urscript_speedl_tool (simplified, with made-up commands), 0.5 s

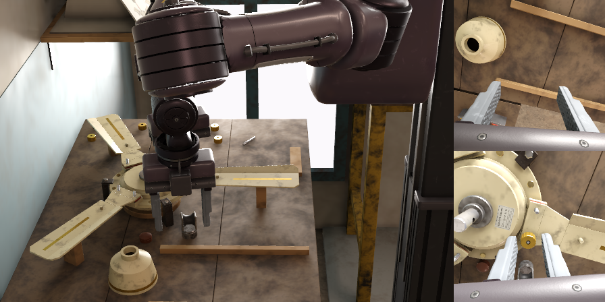R -112 769 1254, 1 100 0, 96 -1 29, 29. L -96 718 1009, 0 100 1, 99 0 13, 67. Base. Camera 861, -2 50 86, 100 3 0

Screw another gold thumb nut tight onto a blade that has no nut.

right: speedl(in_tool([0.155, 0.106, -0.033, 0.02, 0.01, -0.97]), a=5)
right: rq_move(177)
left: speedl(in_tool([0.001, 0.000, 0.000, 0.00, 0.00, 0.00]), a=5)
left: rq_move(99)
set_base([0.000, 0.000, 0.000])
